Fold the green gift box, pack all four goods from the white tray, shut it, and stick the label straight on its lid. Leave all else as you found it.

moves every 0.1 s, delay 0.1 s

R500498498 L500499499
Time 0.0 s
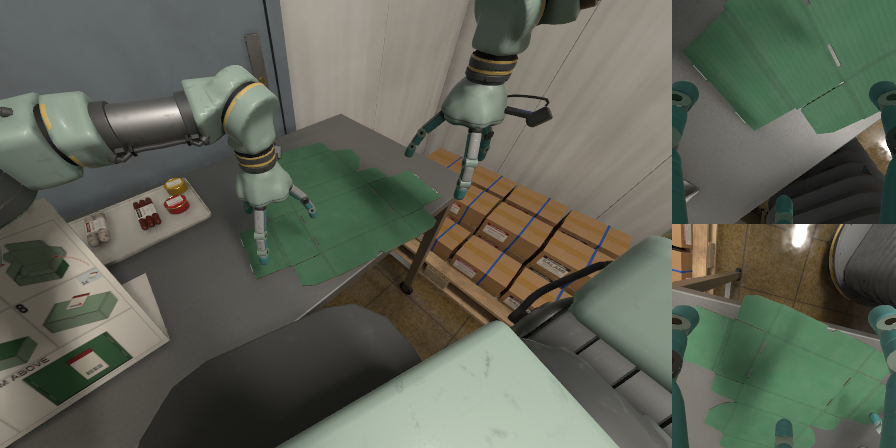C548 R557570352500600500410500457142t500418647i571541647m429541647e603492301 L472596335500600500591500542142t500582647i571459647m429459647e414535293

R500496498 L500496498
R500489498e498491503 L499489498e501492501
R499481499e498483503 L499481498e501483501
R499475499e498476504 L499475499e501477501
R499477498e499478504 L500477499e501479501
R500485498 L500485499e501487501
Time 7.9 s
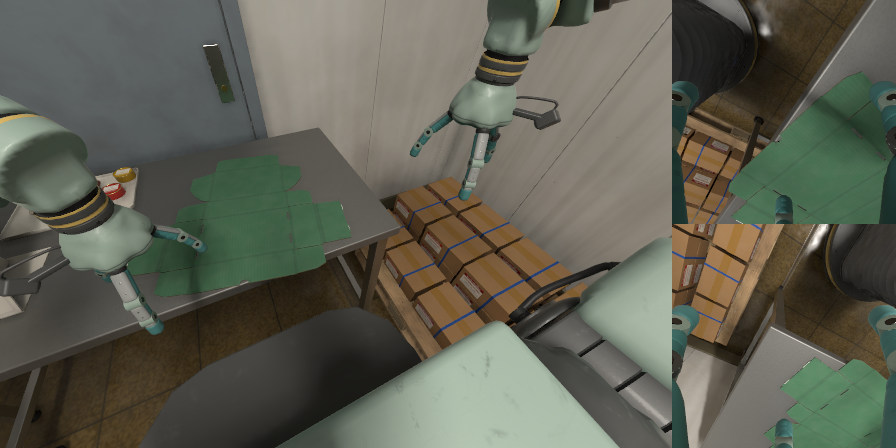C548 R561570351496600500408496461142t500418647i571541647m429541647e609495298 L429592301500600500400500508142t500582647i571459647m429459647e375549260

R519506492499506508500e531527490
R518509491499506510500e532531489
R516512491499506511500e532536489
R514514491498505512500e532541490
R509518490497504513500e531547493
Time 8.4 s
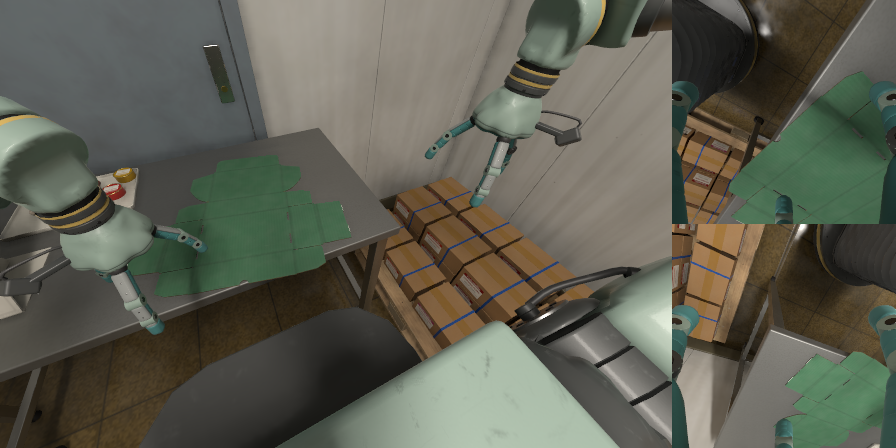C548 R568574349483599500406484468142t500418647i571541647m429541647e622508293 L429592301500600500400500508142t500582647i571459647m429459647e374550260

R503520491497503514500e529552497
R496523491497501514500e525556502
R488524492497499514500e521560507
R480525493496496514500e515563514
R471524493496494514500e508564521
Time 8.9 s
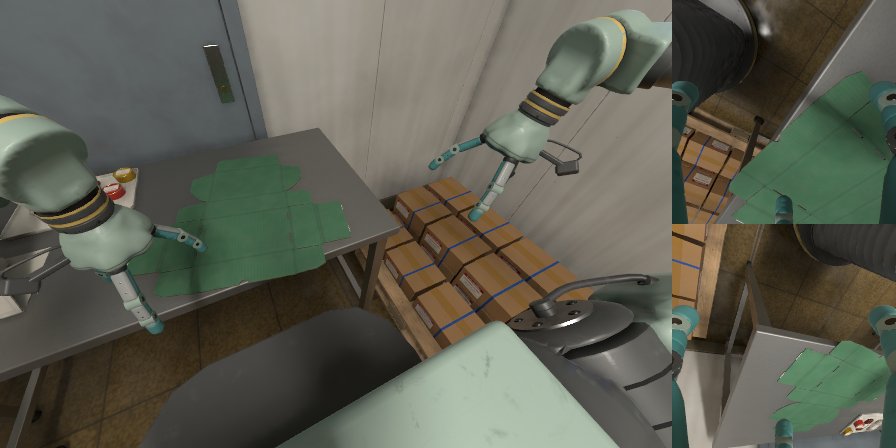C548 R567582346464593497411465472142t500418647i571541647m429541647e632529293 L429592301500600500400500508142t500582647i571459647m429459647e374549260

R463522494496492514500e501563527
R456520494497490513500e495561533
R449517495497488511500e486558539
R444515494497486509500e478553546
R439512493497485506500e470546551
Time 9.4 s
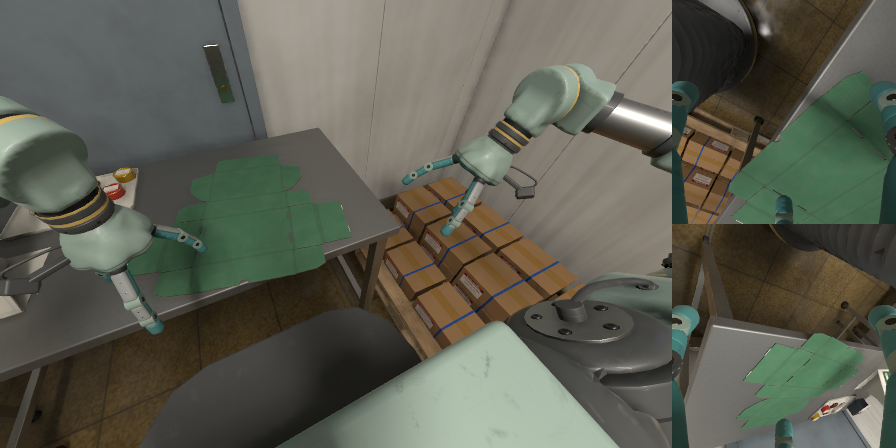C548 R551591344449585486422448464142t500418647i571541647m429541647e630552305 L429592301500600500400500508142t500582647i571459647m429459647e374549260

R437510491498484503500e463536553
R436508490499484500500e456526555
R437505488500483497500e451517555
R439503486502484494500e446506554
R442501485504484491500e442498552
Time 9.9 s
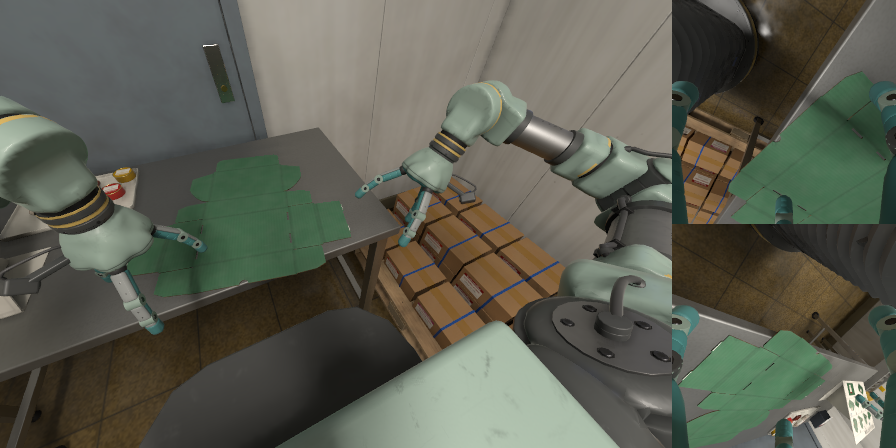C548 R527595340452583473433445450142t500418647i571541647m429541647e613563325 L429592301500600500400500508142t500582647i571459647m429459647e374549260

R447499485506485489500e440489548
R452497486508486488500e442481542
R458496487510487487500e443474536 Le500500500
R464495489511488487500e445469530 Le500499500
R470495490512490487500e448467524 Le500504501
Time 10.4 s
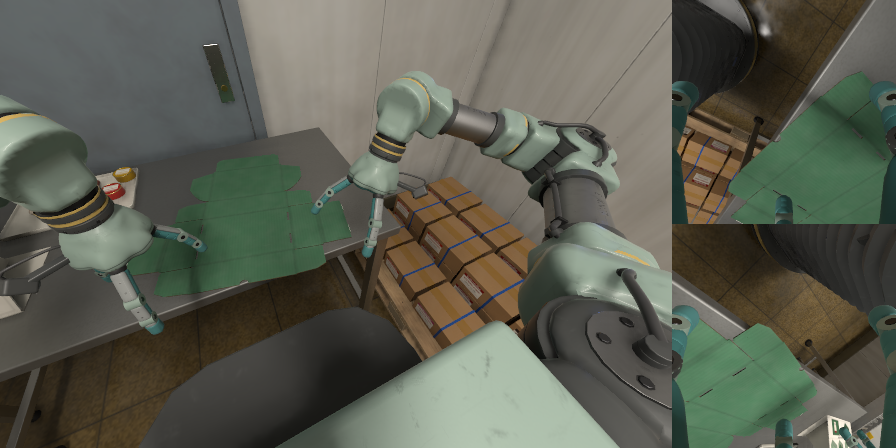C548 R508595335471592473438461433142t500418647i571541647m429541647e591556341 L429592301500600500400500508142t500582647i571459647m429459647e375549260

R475494492513491487500e452465519
R480494494513493488500e455466514
R484494496513494489500e460467510
R488494498512495490500e465469506
R490494499511496491500e470472504
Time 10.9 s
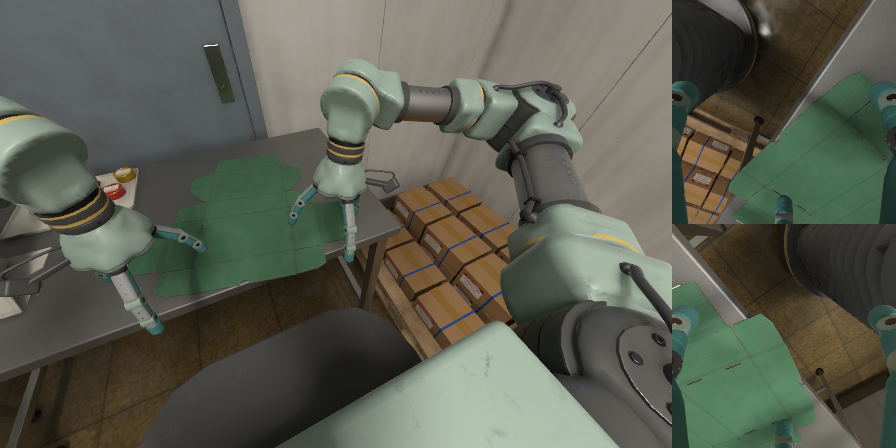C548 R500594333489599487441484421142t500418647i571541647m429541647e574543347 L429592301500600500400500508142t500582647i571459647m429459647e375550260

R493494500510497492500e474476502
R495495500508498494500e479479500
R497495500506498495500e485485500
Re490491500
hold
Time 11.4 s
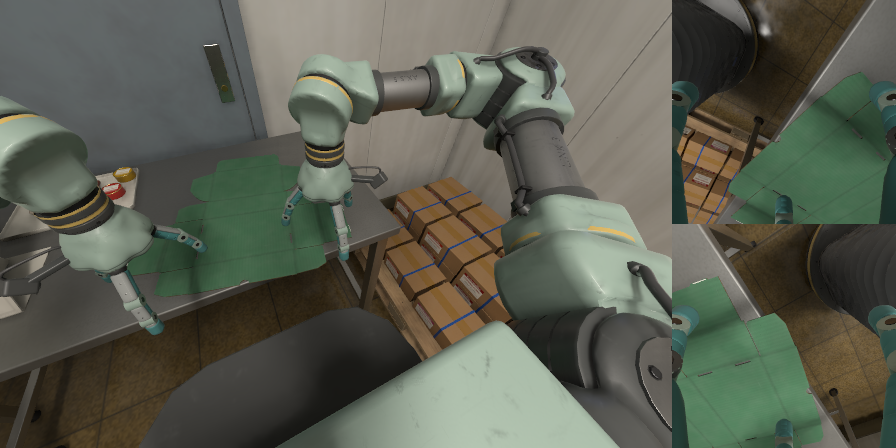C548 R498592333499600499443499418142t500418647i571541647m429541647e567534347 L429592301500600500400500508142t500582647i571459647m429459647e375550260

hold
R500499499
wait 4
R501498498
hold
hold
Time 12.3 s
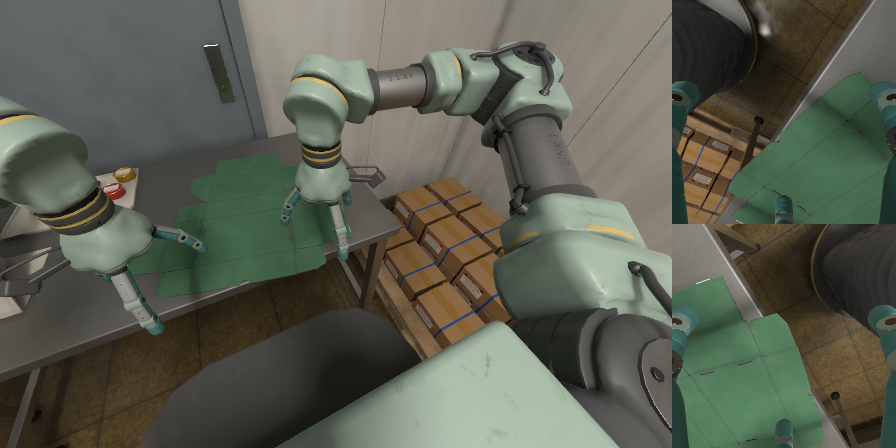C548 R497592333500600500444500417142t500418647i571541647m429541647e566534347 L429592301500600500400500508142t500582647i571459647m429459647e375550260

R500498498
hold
R500498499
hold
R500500507497505503500 L501506513500501500500
R500502521492513509500 L502519537500504500500
R499504536487521516500 L504532561500506500500
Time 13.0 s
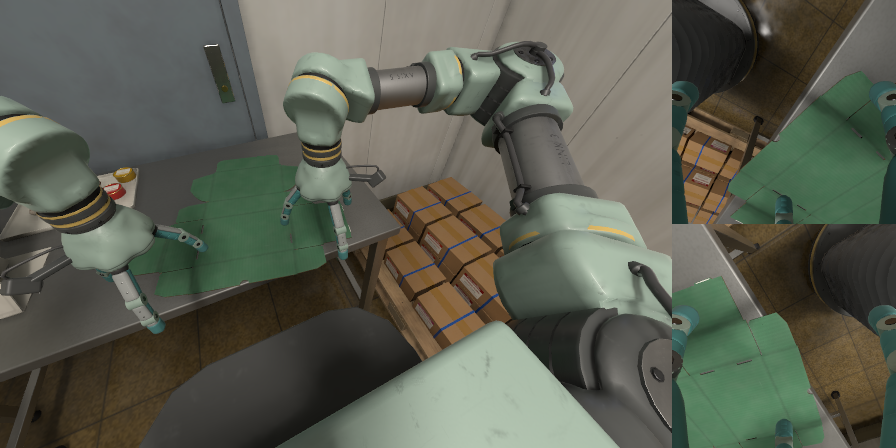C548 R497592335497600497440496420142t500418647i571541647m429541647e568535347 L429593304500600500400500509142t500582647i571459647m429459647e376551262

R499506545483525520500 L505541577501508500500
R499507549482527521500 L506544583501508500500
R499507548482528521500 L505545583501509500500
R499506547482528521500 L504544581501509500500
R499506545482528521500 L503543580501509500500
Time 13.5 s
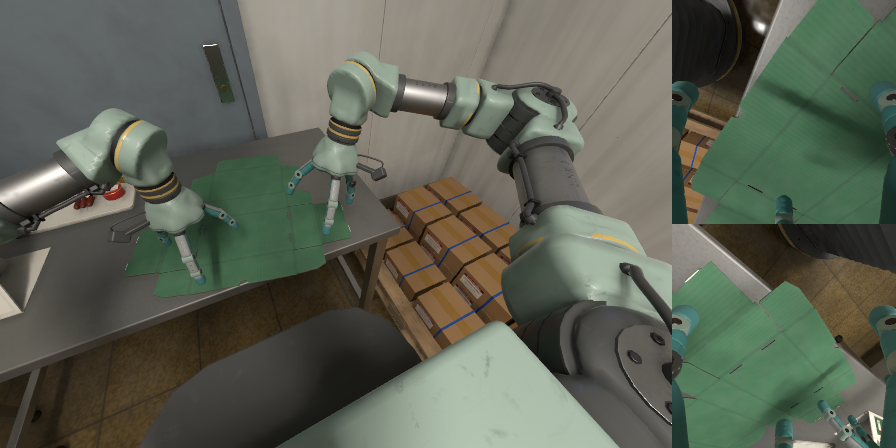C548 R495595352467592480422461450142t500418647i571541647m429541647e581550345 L431610335501600499402501520142t500582647i571459647m429459647e390557278

R499506545482527520500 L503543573502508500500
R498507545482527520500 L503544559502507501500
R498507546482527521500 L502544541
R497507545482528521500 L501541522
R497507545482528521500 L500532509501501500500
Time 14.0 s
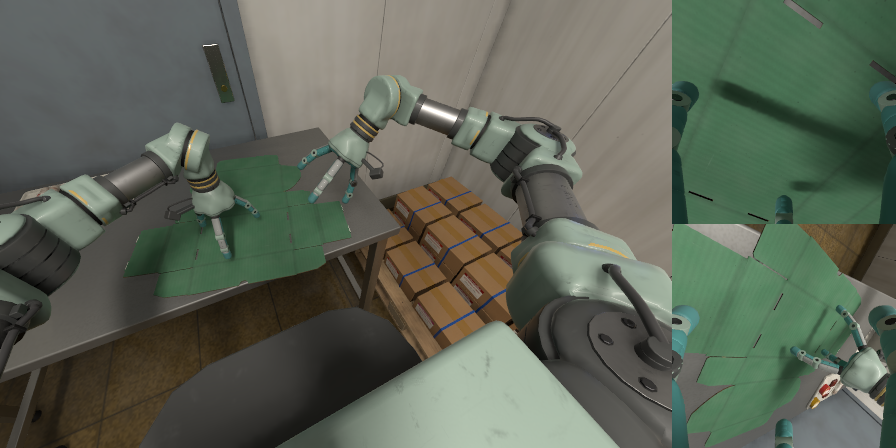C548 R493597370435572476427432493142t500418647i571541647m429541647e587563342 L431628357500600499404500528142t500582647i571459647m429459647e407565291

R497507544482528521500 L499520502
R496507544482528521500 L503509495501499500500
R496508545482528521500 L511509484500495500500
R496509546482528520500 L520509474499491500500
R496508546482528521500 L527509465500488500500t500498501i498499501
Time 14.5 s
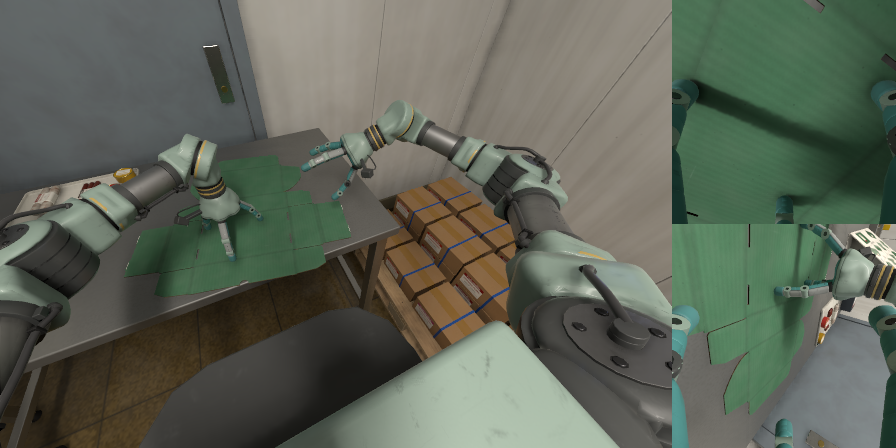C548 R491600389412546491454419536142t500418647i571541647m429541647e587575340 L433631356500600500403500525142t500584646i573460646m427460646e407568291

R496507544482528521500 L530509460500487500500e486521487
R496507543482529521500 L530508458500488500500i496498501m504499501
R496509543481529521500 L528508457500490500500t500496502m505499502
R495513544481528521500 L526508457500493500500t500495502i494499502m505499502
R495524540483526519500 L524508456500495500500t500494502i494499502m506499502
